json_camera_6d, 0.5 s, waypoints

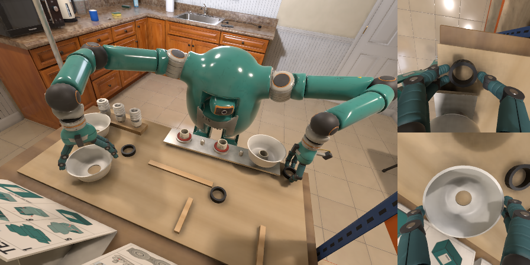R -361 89 632, -9 75 65, 89 -24 39, 126, tips 0 -79 143, 12 78 144, -12 77 144. L 351 149 721, -9 74 67, -26 63 -73, 51, tips 0 34 145, 12 -34 147, -12 -34 146. Base. Camera 1462, 9 -75 -65
{"right": {"position": [-0.361, 0.089, 0.632], "rotation": [-0.447, -0.616, 0.649, 0.890, -0.236, 0.390], "gripper": 0.126, "thumb": [0.000, -0.079, 0.143], "index": [0.012, 0.078, 0.144], "middle": [-0.012, 0.077, 0.144]}, "left": {"position": [0.351, 0.149, 0.721], "rotation": [0.961, 0.240, -0.135, -0.260, 0.628, -0.733], "gripper": 0.051, "thumb": [0.000, 0.034, 0.145], "index": [0.012, -0.034, 0.147], "middle": [-0.012, -0.034, 0.146]}, "base": [0.000, 0.000, 0.000]}

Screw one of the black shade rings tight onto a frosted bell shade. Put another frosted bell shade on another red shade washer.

{"right": {"position": [-0.361, 0.089, 0.631], "rotation": [-0.455, -0.608, 0.651, 0.887, -0.240, 0.395], "gripper": 0.121, "thumb": [0.000, -0.059, 0.149], "index": [0.012, 0.060, 0.150], "middle": [-0.012, 0.060, 0.150]}, "left": {"position": [0.351, 0.144, 0.716], "rotation": [0.961, 0.240, -0.135, -0.260, 0.628, -0.734], "gripper": 0.031, "thumb": [0.000, 0.010, 0.139], "index": [0.012, -0.014, 0.142], "middle": [-0.012, -0.015, 0.142]}, "base": [0.000, 0.000, 0.001]}
